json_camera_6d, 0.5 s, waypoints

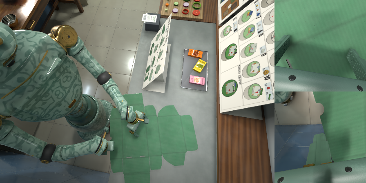R -178 332 901, 4 37 93, 100 -4 -3, 0. L 28 221 941, 39 52 76, -51 81 -30, 110. Base. Camera 975, -4 -37 -93
{"right": {"position": [-0.178, 0.332, 0.901], "rotation": [-0.022, -0.928, 0.373, 0.999, -0.037, -0.032], "gripper": 0.000}, "left": {"position": [0.028, 0.221, 0.941], "rotation": [0.767, 0.266, -0.583, -0.507, 0.809, -0.298], "gripper": 0.110}, "base": [0.000, 0.000, 0.000]}

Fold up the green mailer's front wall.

{"right": {"position": [-0.185, 0.341, 0.907], "rotation": [-0.068, -0.923, 0.379, 0.997, -0.075, -0.005], "gripper": 0.000}, "left": {"position": [0.024, 0.225, 0.953], "rotation": [0.775, 0.284, -0.564, -0.511, 0.807, -0.296], "gripper": 0.110}, "base": [0.000, 0.000, 0.000]}
